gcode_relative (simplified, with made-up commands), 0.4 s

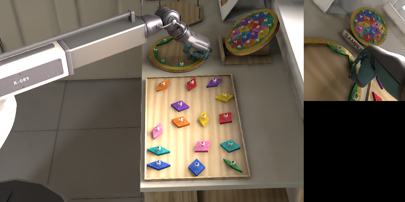R 671 551 13, 0 0 -100, 93 36 0, 0, tips 18 36 104, 19 58 104, 7 33 78, -8 29 71, -17 31 62. Camera 874 -870 1154, -19 70 -68, 97 22 -4

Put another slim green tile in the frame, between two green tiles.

G91 G1 X0.6 Y0.0 Z1.6 A0.0 B0.0 C0.0 S0.3
M100 (thumb) 0.5 -3.4 1.7
M100 (index) -0.7 4.7 2.0
M100 (ring) 0.2 0.2 1.6
